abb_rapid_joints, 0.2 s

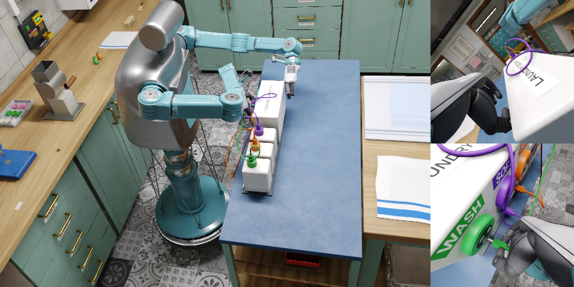R joints 87 -2 -99 102 61 -95 -146, 405 81 919, 44 50 -75, -4 -82 -57, 3, tips 18 34 105, 19 59 107, 6 45 63. L joints 75 17 -55 60 106 -71 -60, 572 13 1017, 0 -34 -94, 0 94 -34, 14, tips 17 -27 107, 17 -68 107, 6 -44 74. Torso joints 314. Base. Camera 602 -1394 2158, -20 69 -69, 98 13 -15
T_ROB_R: MoveAbsJ [86.5,-2.4,-99.1,101.8,61.2,-94.5,-146.4], vmax, fine, tool0;
T_ROB_R: g_MoveTo 2.7;
T_ROB_R: Set_thumb [18.1,34.3,105.5];
T_ROB_R: Set_index [18.5,59.4,107.0];
T_ROB_R: Set_middle [6.3,44.6,63.1];
T_ROB_L: MoveAbsJ [75.2,17.1,-54.6,60.1,105.6,-71.2,-60.4], vmax, fine, tool0;
T_ROB_L: g_MoveTo 14.1;
T_ROB_L: Set_thumb [17.3,-26.9,106.7];
T_ROB_L: Set_index [17.4,-67.9,107.2];
T_ROB_L: Set_middle [6.4,-44.1,73.7];
Set_torso [314.3];
Set_base [0.0,0.0,0.0];

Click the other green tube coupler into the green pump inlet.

T_ROB_R: MoveAbsJ [86.7,-2.2,-98.9,101.1,61.3,-94.2,-147.3], vmax, fine, tool0;
T_ROB_R: g_MoveTo 0.0;
T_ROB_R: Set_thumb [20.6,54.4,92.4];
T_ROB_R: Set_index [22.7,38.5,93.8];
T_ROB_R: Set_middle [6.3,44.6,63.0];
T_ROB_L: MoveAbsJ [74.0,17.8,-54.5,61.6,105.3,-70.6,-60.3], vmax, fine, tool0;
T_ROB_L: Set_thumb [17.2,-26.8,106.7];
T_ROB_L: Set_index [17.4,-67.8,107.2];
T_ROB_L: Set_middle [6.5,-44.1,73.8];
Set_base [0.0,-0.2,0.0];
